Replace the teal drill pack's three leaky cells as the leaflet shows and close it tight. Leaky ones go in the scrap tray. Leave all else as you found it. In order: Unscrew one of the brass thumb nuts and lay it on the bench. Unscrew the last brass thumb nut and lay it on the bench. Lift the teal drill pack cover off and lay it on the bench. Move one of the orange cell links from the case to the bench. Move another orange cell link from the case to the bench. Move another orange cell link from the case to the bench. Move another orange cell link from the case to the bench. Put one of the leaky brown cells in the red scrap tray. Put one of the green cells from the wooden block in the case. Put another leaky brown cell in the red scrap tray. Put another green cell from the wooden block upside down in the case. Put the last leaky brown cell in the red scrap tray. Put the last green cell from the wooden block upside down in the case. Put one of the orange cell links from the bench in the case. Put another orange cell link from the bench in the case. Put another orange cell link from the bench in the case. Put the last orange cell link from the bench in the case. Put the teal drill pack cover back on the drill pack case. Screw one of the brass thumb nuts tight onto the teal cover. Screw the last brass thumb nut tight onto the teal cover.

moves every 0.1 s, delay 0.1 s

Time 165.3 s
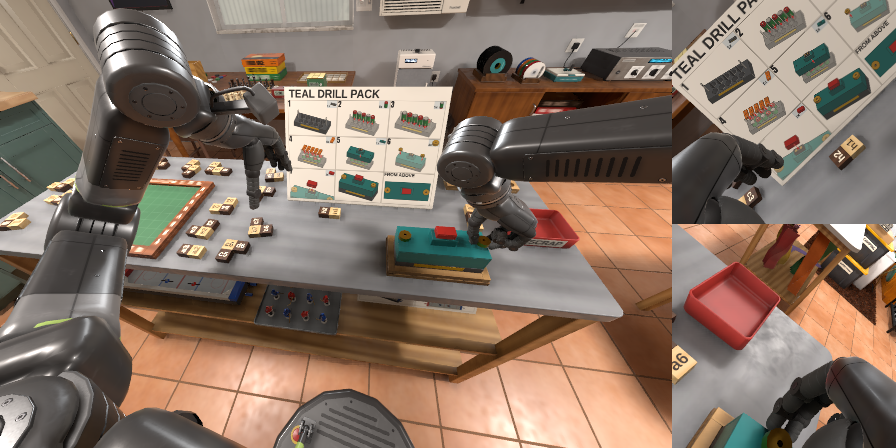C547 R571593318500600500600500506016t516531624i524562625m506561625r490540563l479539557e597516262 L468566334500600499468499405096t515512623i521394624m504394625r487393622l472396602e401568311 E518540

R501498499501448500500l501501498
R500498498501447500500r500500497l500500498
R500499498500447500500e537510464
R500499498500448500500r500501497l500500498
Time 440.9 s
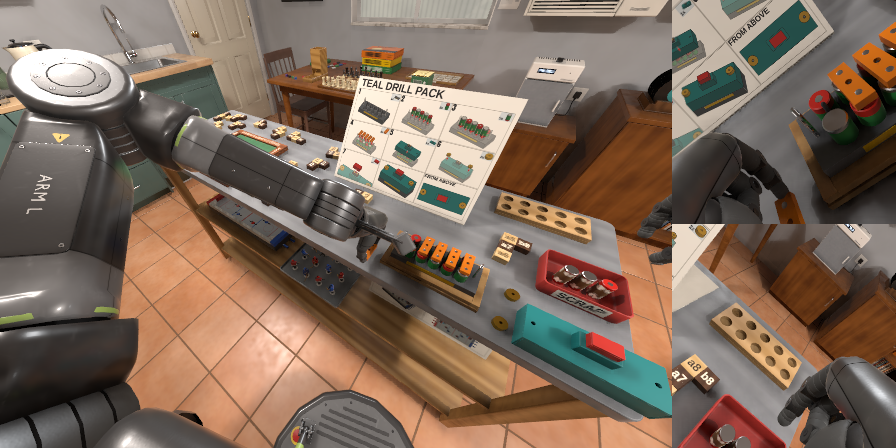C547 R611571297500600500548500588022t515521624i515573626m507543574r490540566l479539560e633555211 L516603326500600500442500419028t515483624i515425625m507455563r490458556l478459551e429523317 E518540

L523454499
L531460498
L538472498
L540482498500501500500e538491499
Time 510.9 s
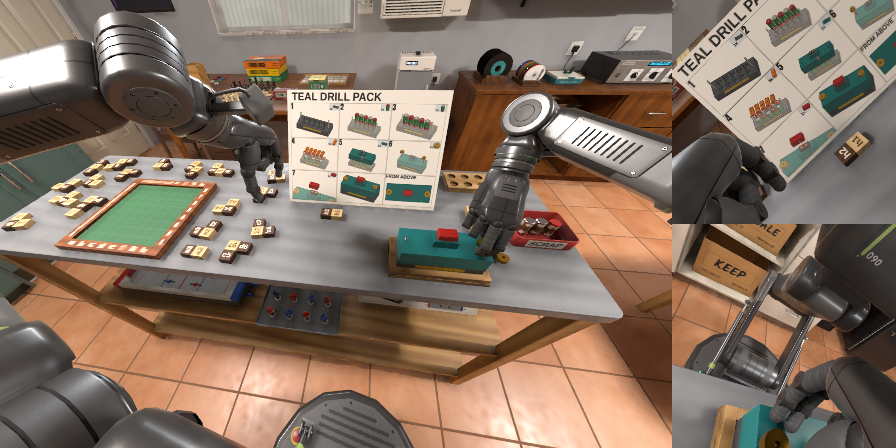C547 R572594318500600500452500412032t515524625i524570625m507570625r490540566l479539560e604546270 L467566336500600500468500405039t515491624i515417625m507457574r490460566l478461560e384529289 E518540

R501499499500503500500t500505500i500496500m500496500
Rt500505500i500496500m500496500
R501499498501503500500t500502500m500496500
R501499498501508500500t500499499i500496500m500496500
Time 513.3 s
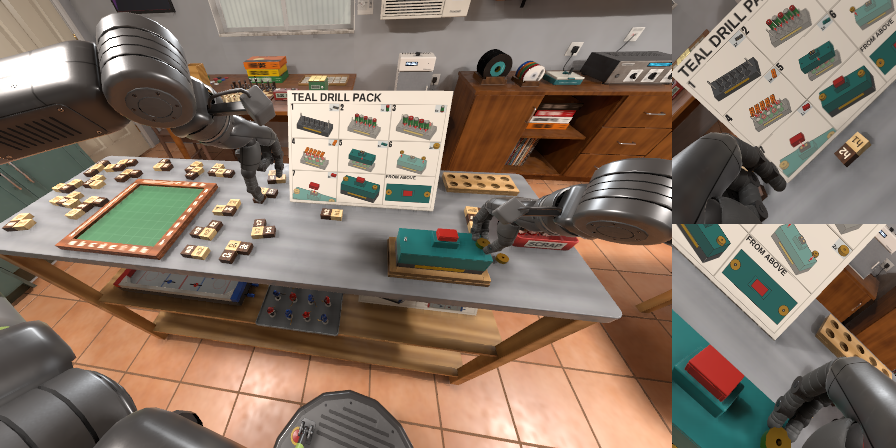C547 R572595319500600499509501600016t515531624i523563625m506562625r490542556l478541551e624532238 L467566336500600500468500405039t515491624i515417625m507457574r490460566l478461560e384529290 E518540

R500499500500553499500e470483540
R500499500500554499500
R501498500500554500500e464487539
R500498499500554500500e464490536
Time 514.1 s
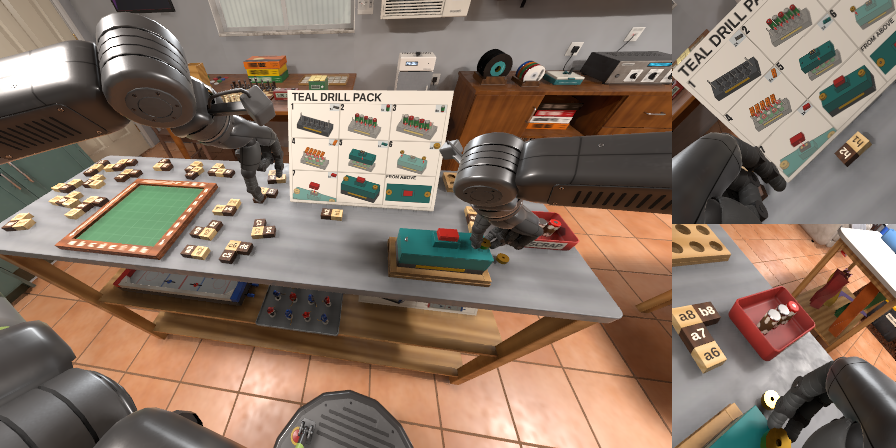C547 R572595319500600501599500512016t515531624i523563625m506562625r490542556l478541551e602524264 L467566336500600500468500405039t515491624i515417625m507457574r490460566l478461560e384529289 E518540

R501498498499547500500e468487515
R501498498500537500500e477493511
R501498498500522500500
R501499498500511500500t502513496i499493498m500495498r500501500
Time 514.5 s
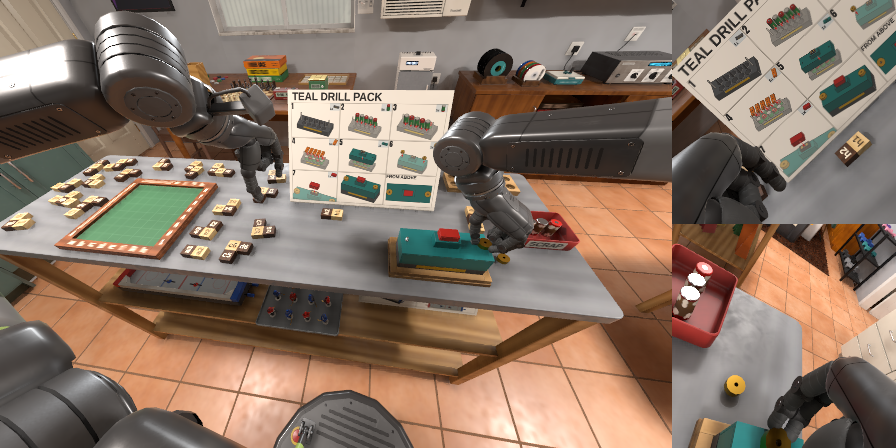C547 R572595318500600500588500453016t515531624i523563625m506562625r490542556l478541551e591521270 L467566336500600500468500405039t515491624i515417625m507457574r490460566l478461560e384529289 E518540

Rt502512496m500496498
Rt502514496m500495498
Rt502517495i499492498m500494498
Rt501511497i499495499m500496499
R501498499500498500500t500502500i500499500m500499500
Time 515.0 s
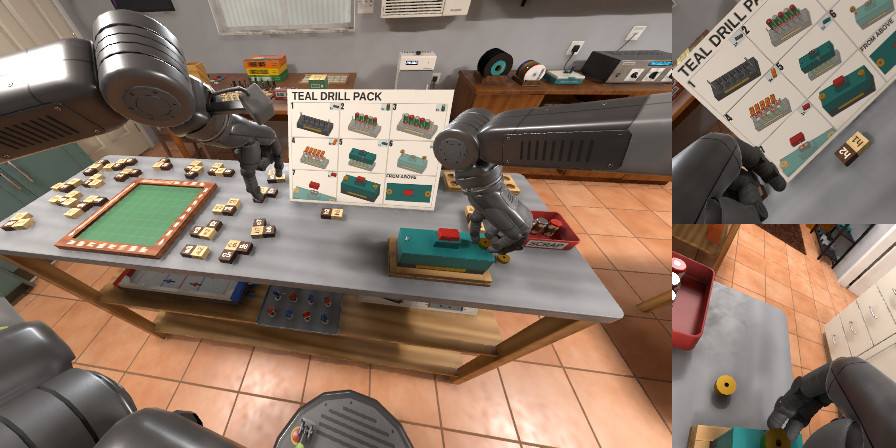C547 R572594318500600500583500444017t515531624i524563625m506562625r490543556l478541551e590521271 L467566335500600500468500405039t515491624i515417625m507457574r490460566l478461560e384529289 E518540

Rt500499500i500501500m500501500
R500499499500498500500t500498500i500501500m500502500
R500499499500498500500i500502499m500502499
R500499499500497501500t500498500i500503500m500503500
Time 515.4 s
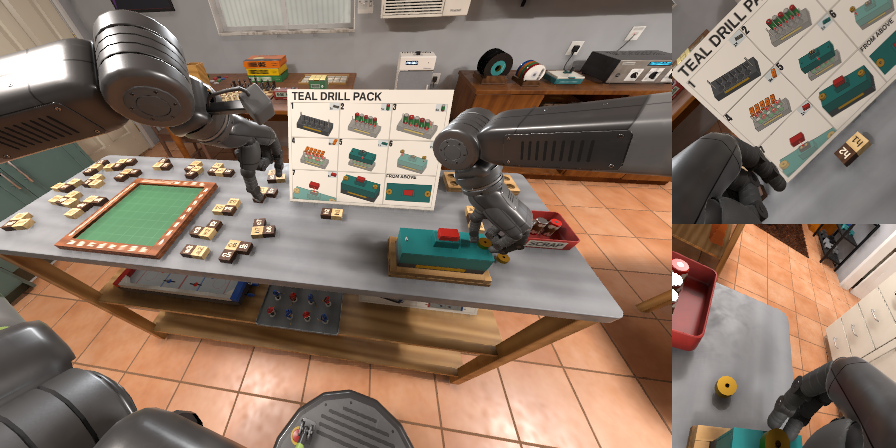C547 R572594318501600500584499446021t515528624i524565625m506564625r490543556l478541551e590521271 L467566336500600500468500405039t515491624i515416625m507457574r490460566l478461560e384529289 E518540

R500499499501495501500t500495500i500505500m500506500r500499502l500499501
R500499498501488500500r500500504l501497503
R501499498500477500500r500499504l501498505e504492493
R501499499500461500500r500497504
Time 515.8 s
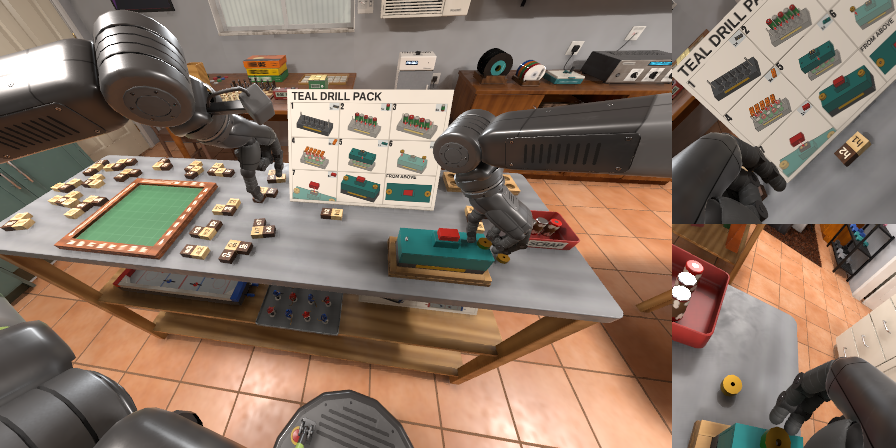C547 R572594318500600500589500455030t515524624i524569625m506569625r490542559l478539553e591520270 L467566336500600500468500405039t515491624i515416625m507457574r490460566l478461560e384529289 E518540

R501499499500448500500m500501500r500497504l500500502
R500499498500441500500r500499505l500500502e527490473
R501499498500439500500
R501499499500439500500r500500502l501500502e537497463
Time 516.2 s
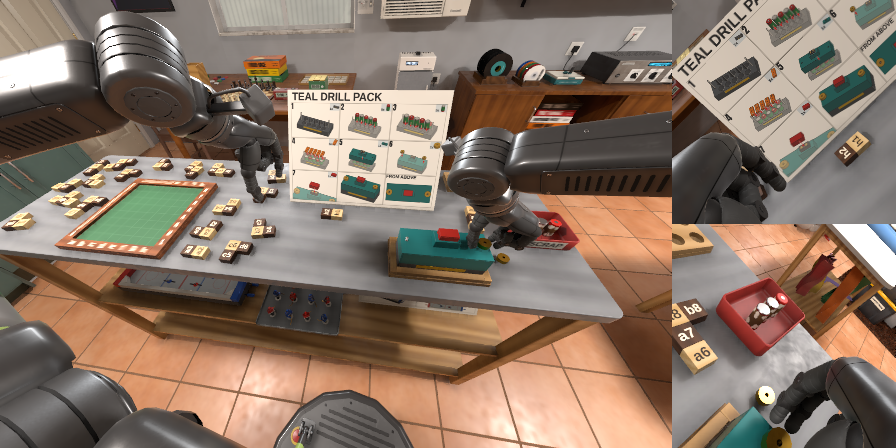C547 R572594319500600500598500520032t514523624i524570625m506570625r490540564l478539557e597517263 L467566336500600500468500405039t515491624i515417625m507457574r490460566l478461560e384529289 E518540

R501499499500438500500r500500501
R500499499500439500500l500500502e543511456
R501499498501439501500
R501499498501443501500l500500501e535519458
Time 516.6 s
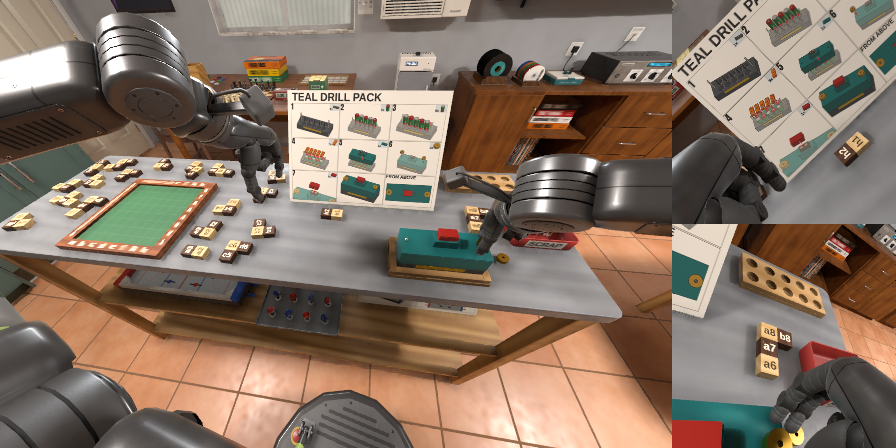C547 R572595319501600499554500584032t514523624i524570625m506570625r490540566l479539559e611518249 L467566336500600500468500405039t515491624i515416625m507457574r490460566l478461560e384529289 E518540

R502499499501446501500
R501499499500451501500
R501499500500456501500
R500499500500459501500e514525490
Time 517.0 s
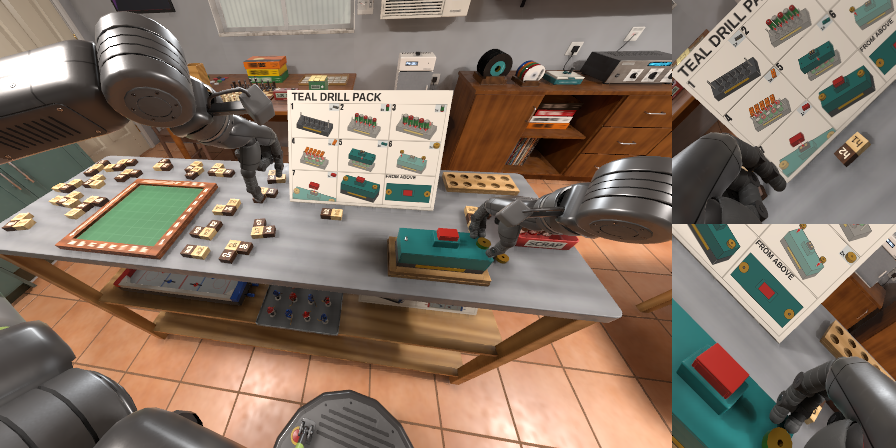C547 R572594318501600500488501599032t514523624i524570625m506570625r490540566l478539559e622525236 L467566336500600500468500405039t515491624i515417625m507457574r490460566l478461560e384529290 E518540

R501499501501459501500e514537497
R501499500500458500500e513545504
R502500499500457500500
R501500499500453500500
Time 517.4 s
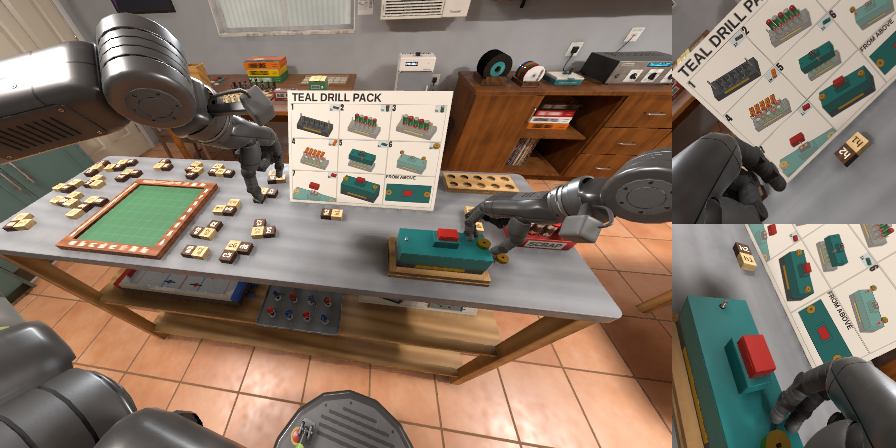C547 R572594319500600500439501580032t514523624i524570625m506570625r490540566l478539559e627537234 L467566336500600500468500405039t515491624i515417625m507457574r490460566l478461560e384529290 E518540

R500499500500449501500
R499499500500445500500
R499499499500442500500
R499499499501439500500e474509546
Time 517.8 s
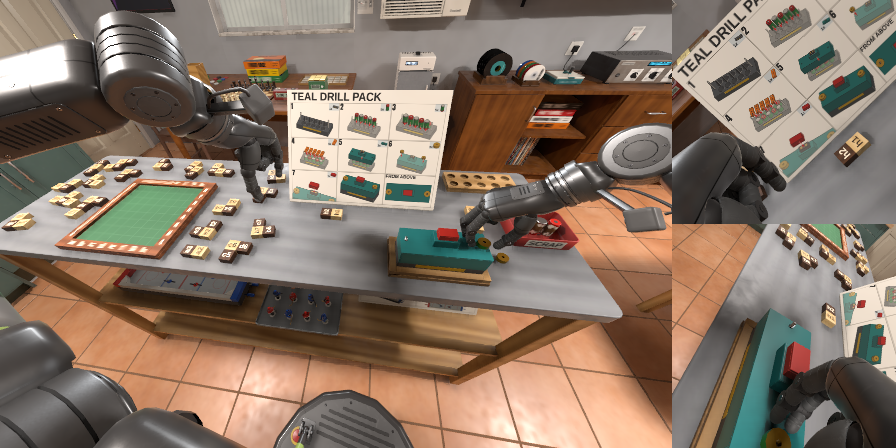C547 R572594319500600500403501526032t514523624i524570625m506570625r490540566l478539559e625546243 L467566336500600500468500405039t515491624i515416625m507457574r490460566l478461560e384529289 E518540

R499499499500438500500
R499499499500438500500e463500548
R500499499500438499500
R500499499500445499500e465495534
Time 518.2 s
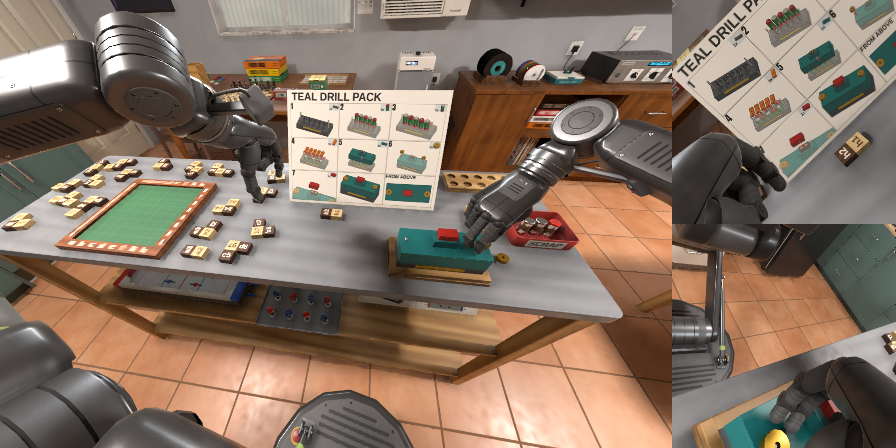C547 R572594319499600501420499440032t514523624i524570625m506570625r490540566l478539559e612549263 L467566336500600500468500405039t515491624i515417625m507457574r490460566l478461560e384529289 E518540

R500499499500456499500e471490526
R501499499500472498500
R502499499500486498500
hold
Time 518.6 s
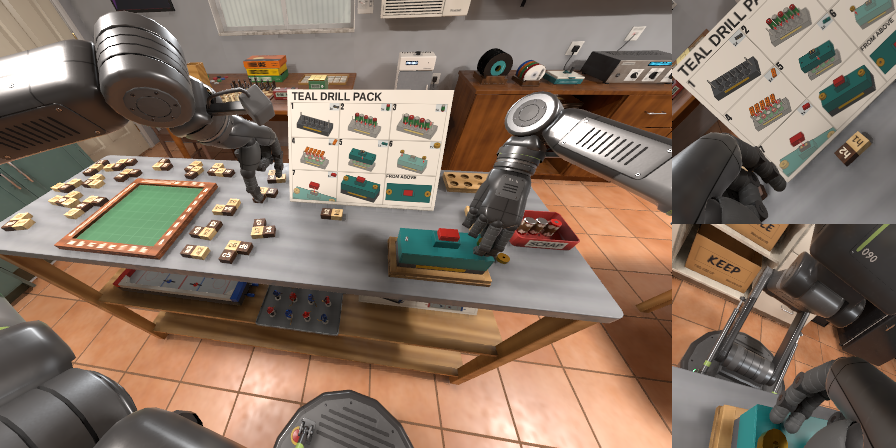C547 R572594318500600500452500412032t514523624i524570625m506570625r490540566l478539559e604547270 L467566335500600500468500405039t515491624i515416625m507457574r490460566l478461560e384529289 E518540

hold
hold
R500499499500501500500t501504500i500498500m500497500
R500499499500502500500t501505500i500496500m500496500
Rt500505500m500496500
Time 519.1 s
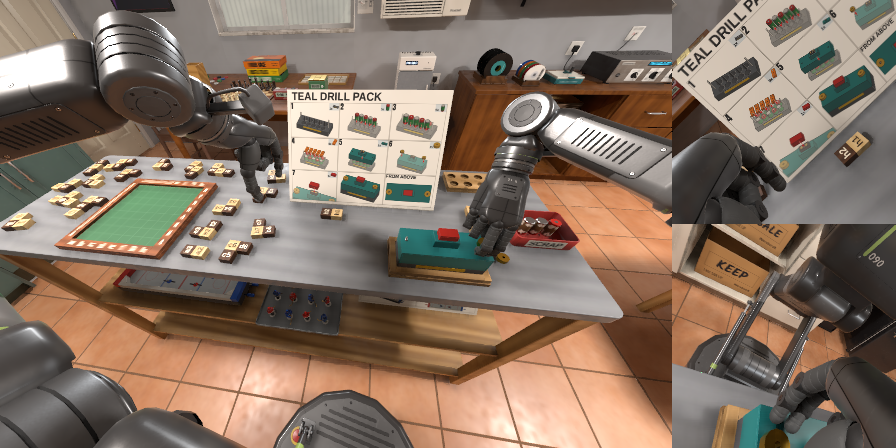C547 R572594318500600500452500412031t515524624i524569625m506570625r490540566l478539559e604547270 L467566336500600500468500405039t515491624i515416625m507457574r490460566l478461560e384529289 E518540

R501499499500502500500t500504500i500496500m500496500e500497499
R501499499500502500500t500504500i500496500m500496500
R500499499501504500500t500499500i500496500m500496500
R500500498501507500500i500496500m500496500
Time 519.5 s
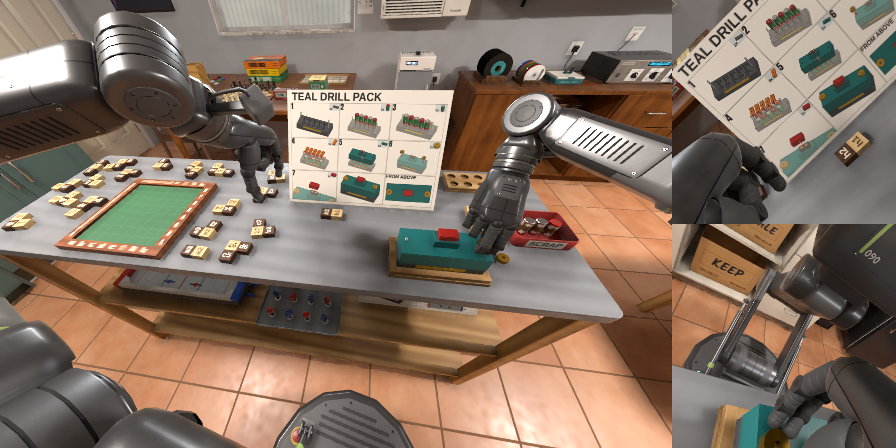C547 R572594319500600500450500413021t515529625i524564625m506564625r490540566l478539559e604546270 L467566336500600500468500405039t515491624i515416625m507457574r490460566l478461560e384529289 E518540

R500499498500512500500i500501500m500496500
R501499499500523500500m500495500
R501499499500533500500t500502500i500499500m500501500e519500483
R502499499500540500500t501513497i499493499m500496498r500500499l500500499
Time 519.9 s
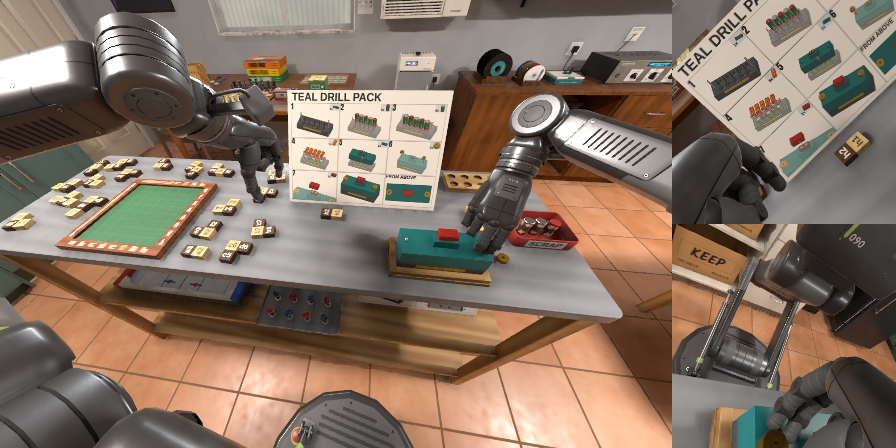C547 R572594319500600500437500422020t515527625i524564625m506560625r490540566l478539559e607547268 L467566336500600500468500405039t515491624i515417625m507457574r490460566l478461560e384529289 E518540

R501499498500541501500t503524492i498487496m499490494r500500497l501500497
R501499498501541501500t505534486i497483494m499483492e526499470
R500499498501541500500r500500497l501501497
R500498498501542500500i498484494r500500497l501501497
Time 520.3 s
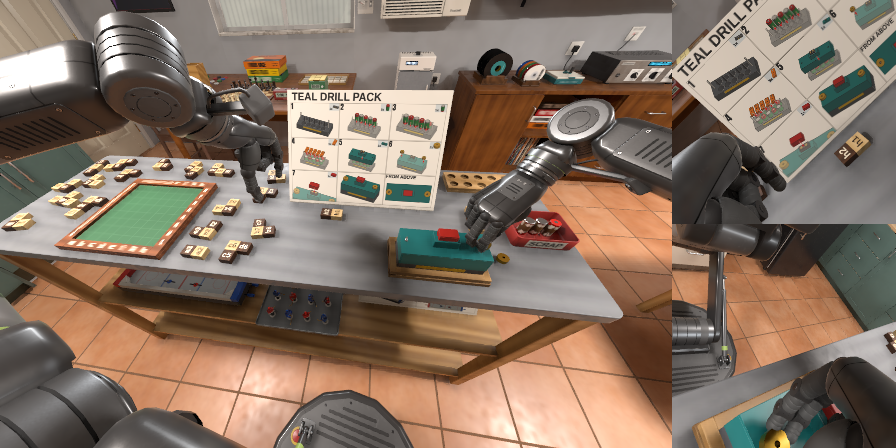C547 R572595319500600500407500463016t513530624i523561625m506560624r490540564l479539557e615547258 L467566336500600500468500405039t515491624i515417625m507457574r490460566l478461560e384529289 E518540

R500499498500542500500t506532487e521496467
R501498498500541501500r500500497l500500498
R500498498500541501500e515489469
R500499497501542500500t508532486r500501497l500500498
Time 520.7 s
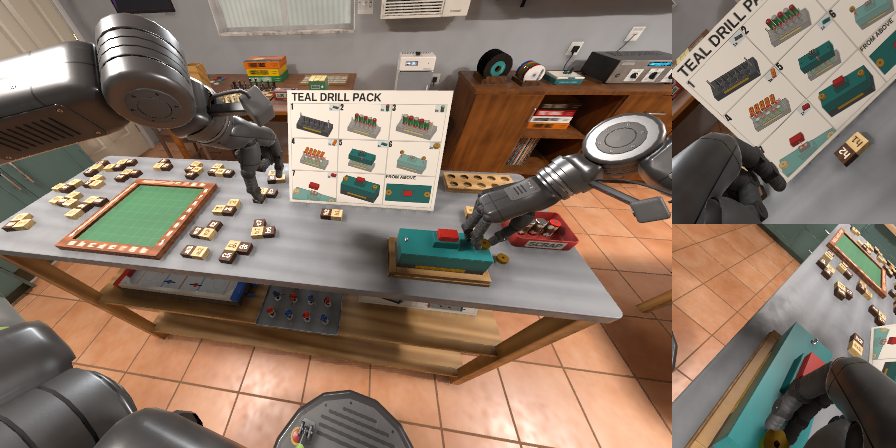C547 R572595319500600500402500522014t512531624i525560625m506560625r490540560l479540554e624544244 L467566336500600500468500405039t515491624i515417625m507457574r490460566l478461560e384529289 E518540

R499499497501542500500
R499499497500541500500
R499498498500541501500i496484493r500501498l500501499e502479482
R499499498500541500500
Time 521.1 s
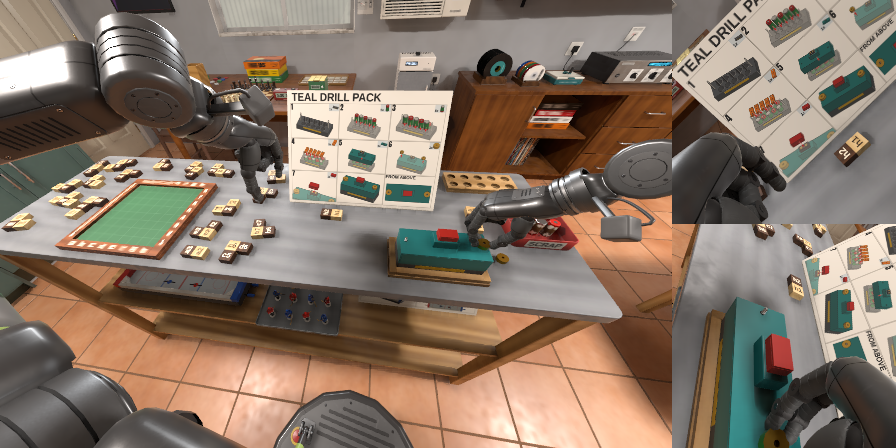C547 R572595319500600500423500564014t512531624i525560625m506560625r490541558l479540552e627540236 L467566336500600500468500405039t515491624i515417625m507457574r490460566l478461560e384529289 E518540

R498498497501541500500
R498499498500541500500t508531487i496483493r499502499l500501499
R498498498500541500500
R498499498500541499500e487480513
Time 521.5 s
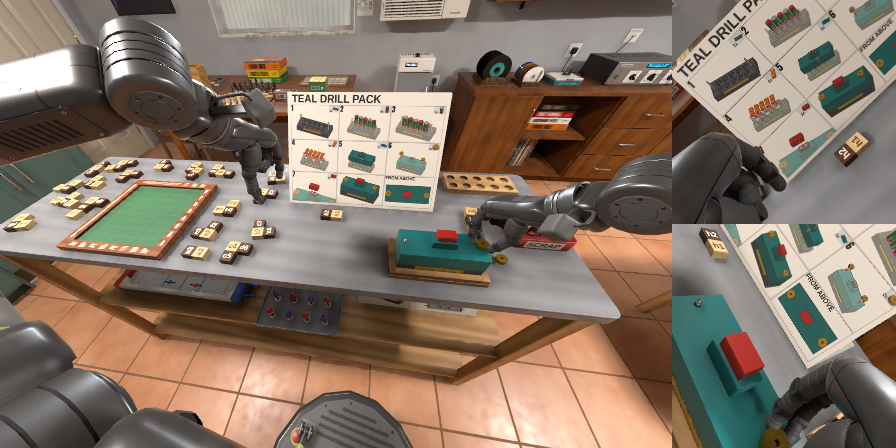C547 R572595319499600500472500596015t514531624i524561625m506560625r490542556l478541551e625531234 L467567336500600500468500405039t515491624i515416625m507457574r490460566l478461560e384529290 E518540

R498498498500542499500
R498499499500542499500
R498498499500541499500e479484528
R498498499500541499500
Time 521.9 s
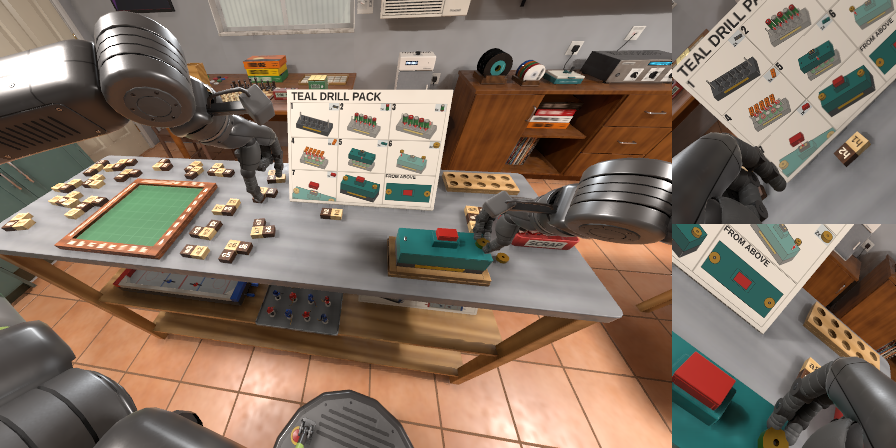C547 R572594319499600500519501598015t516531624i523562625m506559625r490543556l478542551e621526239 L467566336500600500468500405039t515491624i515417625m507457574r490460566l478461560e384529289 E518540

R498498499500541499500e472484532
R498499500500541499500
R499498500500541499500
R499498500500542499500e471492530
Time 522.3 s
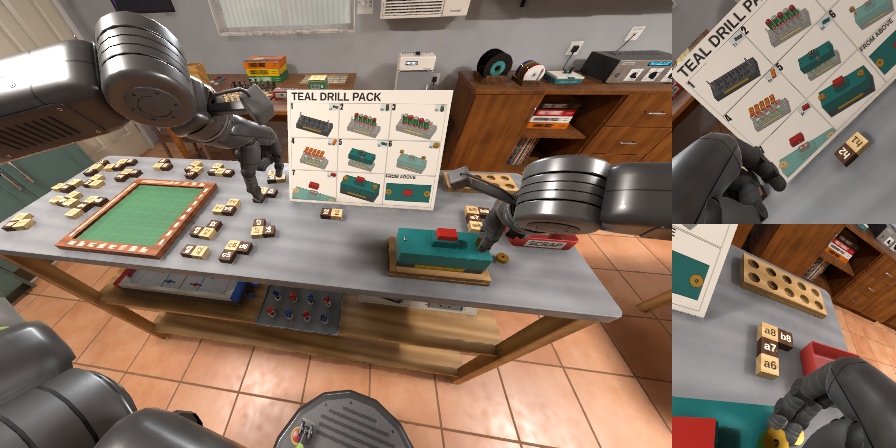C547 R572595318500600500566500575015t515531624i523562625m506559625r490543556l478542551e612520250 L467566336500600500468500405039t515491624i515417625m507457574r490460566l478461560e384529290 E518540

R499498500500541500500
R499498500500532499500
R499499500500522499500
R499498500500516499500
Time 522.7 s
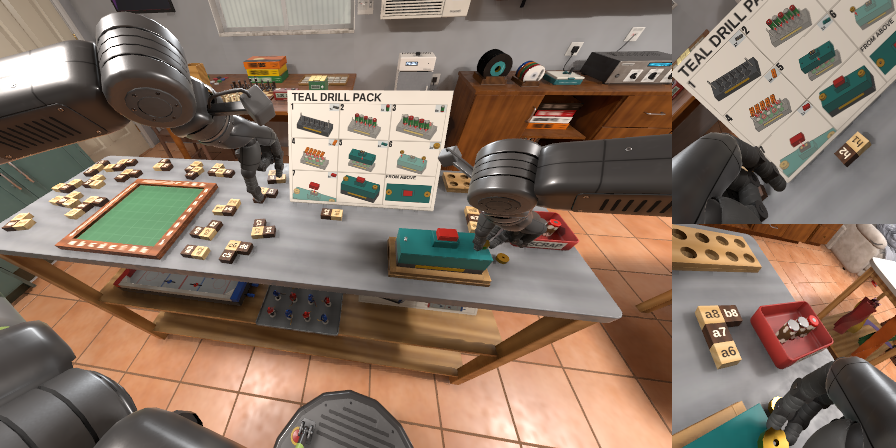C547 R572595318500600500595500531015t514531624i524562625m506559625r490543556l478542551e602519261 L467566336500600500468500405039t515491624i515417625m507457574r490460566l478461560e384529289 E518540

R499498500500514500500e491498507
R500498500500514500500
R500498500500514500500
R500498500500514500500
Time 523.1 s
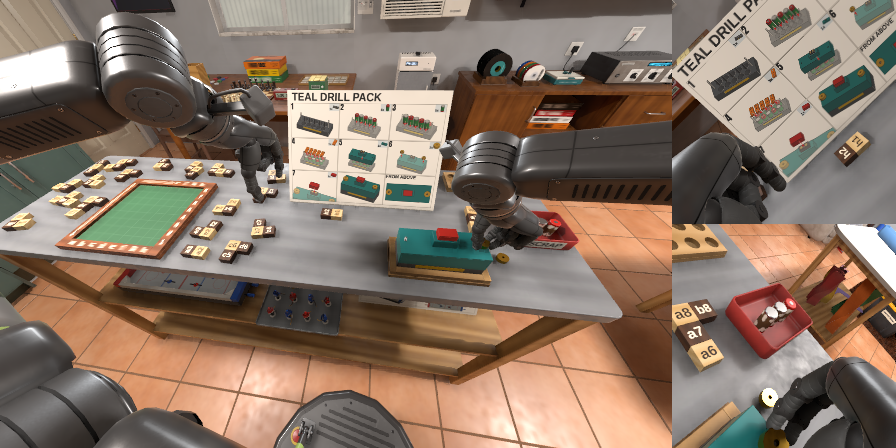C547 R572595319500600500599500516014t512531624i524561625m506559625r490543556l478542551e600519263 L467566336500600500468500405039t515491624i515416625m507457574r490460566l478461560e384529289 E518540

R500499499500495500500
Rt511531486i497482492m499486493
hold
hold
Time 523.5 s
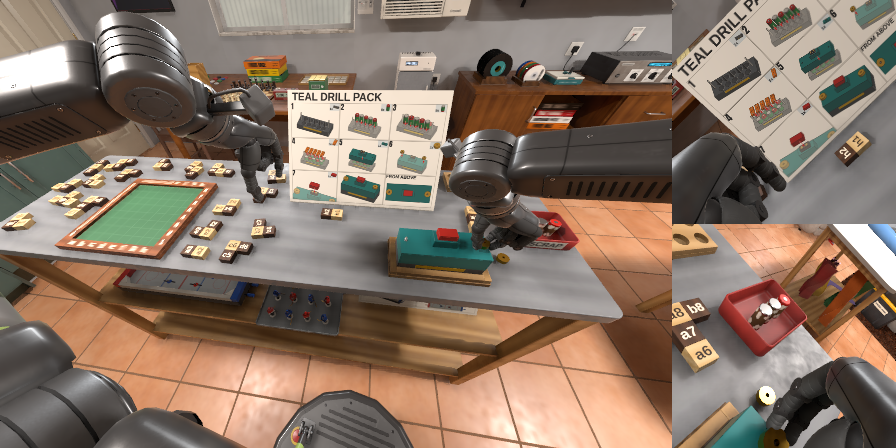C547 R572595318500600500599500515014t513531624i524562625m506559625r490543556l478542551e600519263 L467566336500600500468500405039t515491624i515416625m507457574r490460566l478461560e384529289 E518540

Ri496481493m500489495
R501498500500503500500
R501498500500508500500
R501499500500514500500t508530487i496480492
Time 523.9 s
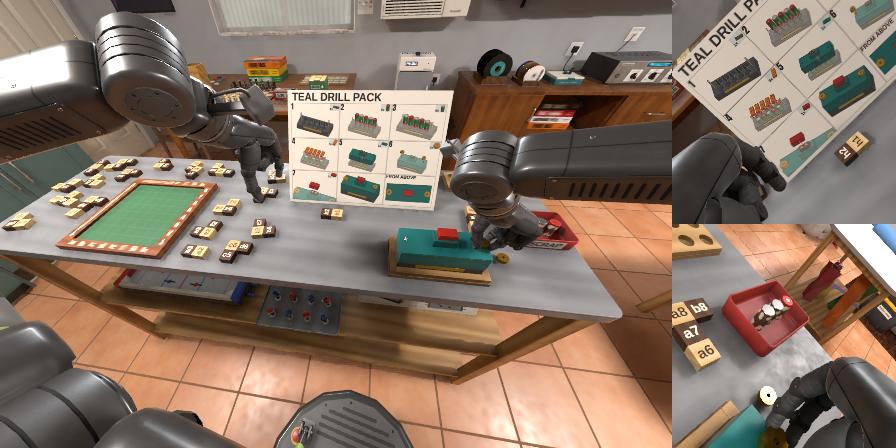C547 R572595318500600500599500514013t514532624i525562625m505557624r490543556l478542551e600519263 L467566336500600500468500405039t515491624i515417625m507457574r490460566l478461560e384529290 E518540

R501498501500521500500
R501498501500523500500e487500510
R501498501500520500500
R501498500501513500500t512530487i495480492
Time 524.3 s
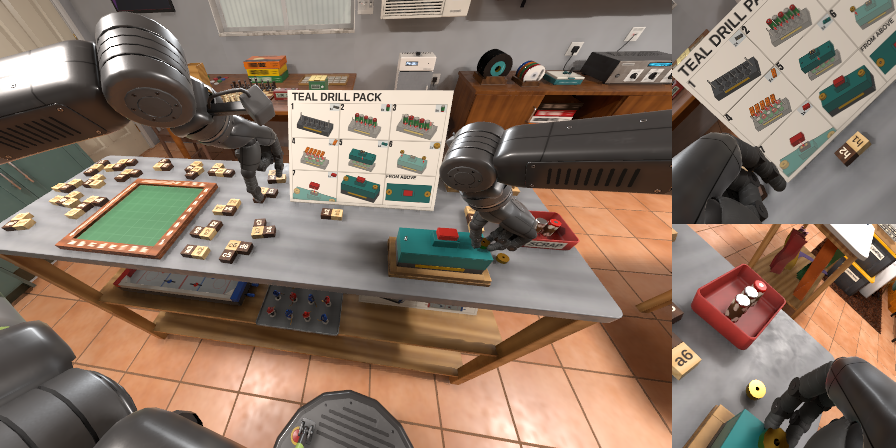C547 R572595319500600499599500490012t511532623i525561625m505558624r490543556l478542551e597520266 L467566336500600500468500405039t515491624i515417625m507457574r490460566l478461560e384529289 E518540

R501498500501507500500
hold
Rt514531486i495480491
hold
R501498500500501500500
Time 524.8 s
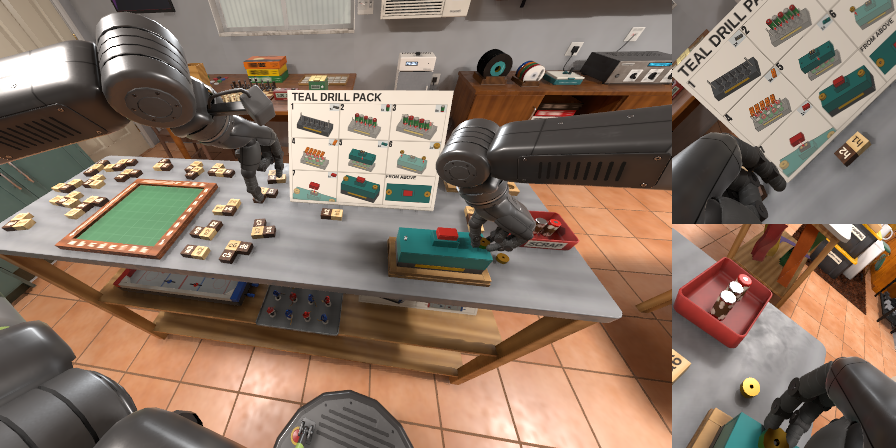C547 R572595319500600500598500481012t511532623i526560625m505558625r490543556l478542551e595520268 L467566336500600500468500405039t515491624i515417625m507457574r490460566l478461560e384529290 E518540

R501498500500503500500
R501498500500505500500
R501498500500508500500t515531486i494479490
R501498500500510500500
R501498500500510500500
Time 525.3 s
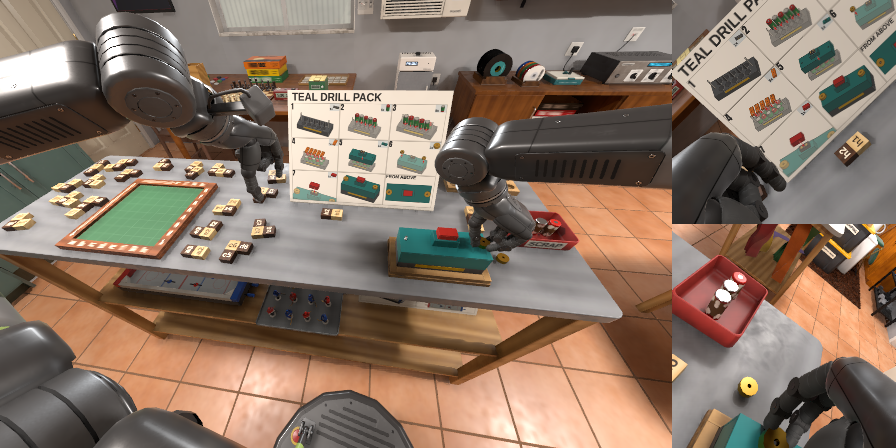C547 R572595319500600500597500476012t511532623i526560625m505558625r490543556l478542551e594521268 L467566336500600500468500405039t515491624i515417625m507457574r490460566l478461560e384529289 E518540

R501498500500508500500
R501498500500505500500
hold
Rt509531486m501486493
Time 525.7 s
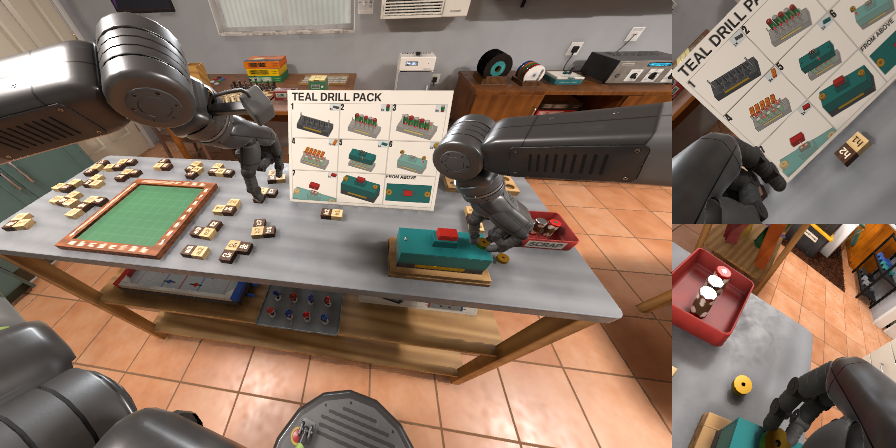C547 R572595319500600499594500467013t517531624i526559625m505559625r490543556l478542551e593522270 L467566336500600500468500405039t515491624i515417625m507457574r490460566l478461560e384529289 E518540

R501498500501501500500
hold
hold
R501498500500502500500t508533485i493479490
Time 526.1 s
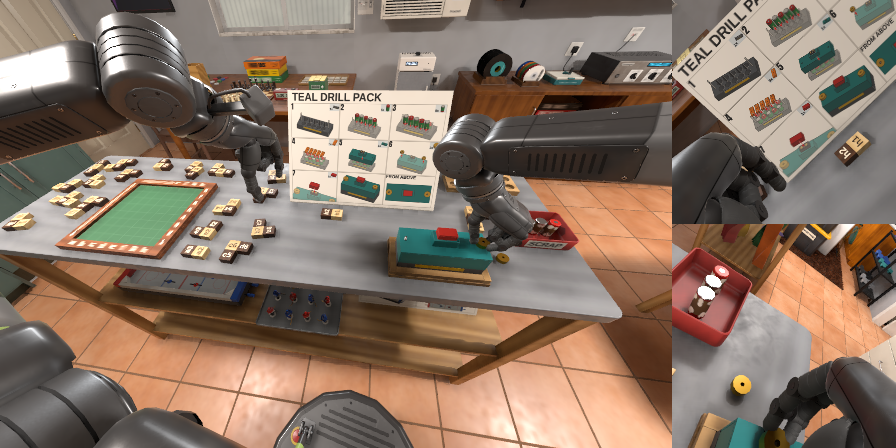C547 R572595319500600500594500466013t517531624i527559625m507559625r490543556l478542551e593522270 L467566336500600500468500405039t515491624i515417625m507457574r490460566l478461560e384529290 E518540

R501498499500505500500
R501499499500508500500
R500498498501511500500e493496502
R500498498501512500500e489493503
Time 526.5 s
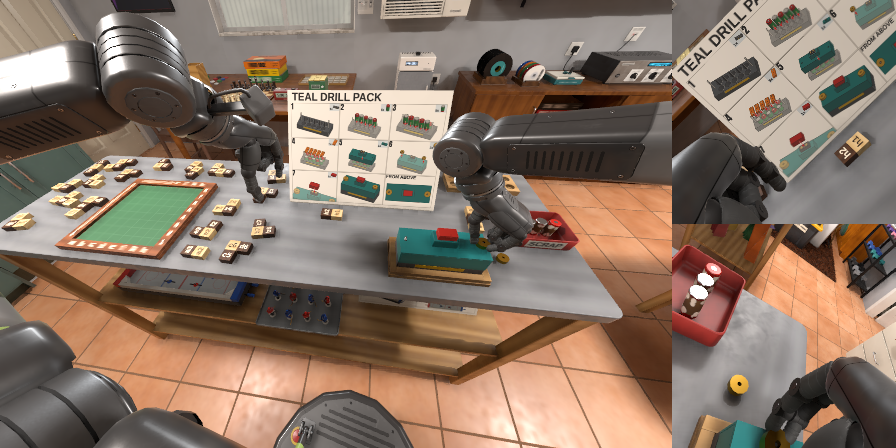C547 R572595319500600500591500458014t516531624i524560625m507560625r490543556l478542551e592522270 L467566336500600500468500405039t515491624i515417625m507457574r490460566l478461560e384529289 E518540

R500498498500512500500
R500498498500510500500i496479490m499485492
R500499498500507500500
Ri494479490
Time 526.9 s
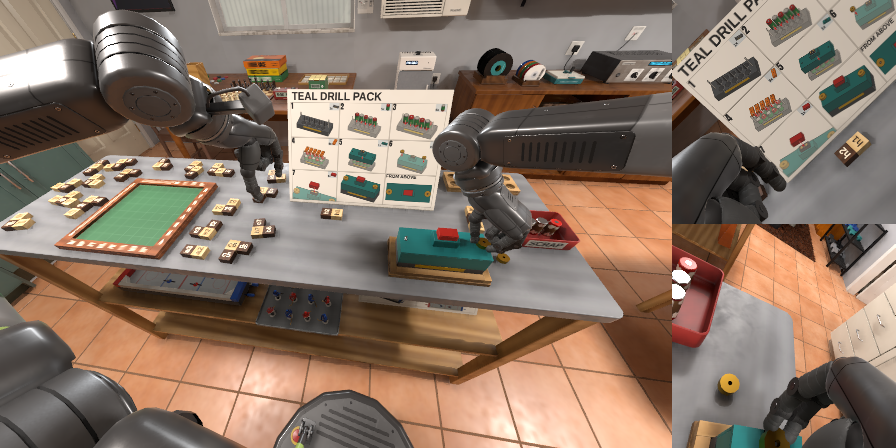C547 R572594318500600500585500447012t517531624i530558624m507559625r490543556l478542551e590521271 L467566336500600500468500405039t515491624i515417625m507457574r490460566l478461560e384529289 E518540

R501498499500502500500t508534484i490479489
hold
hold
Ri495479490
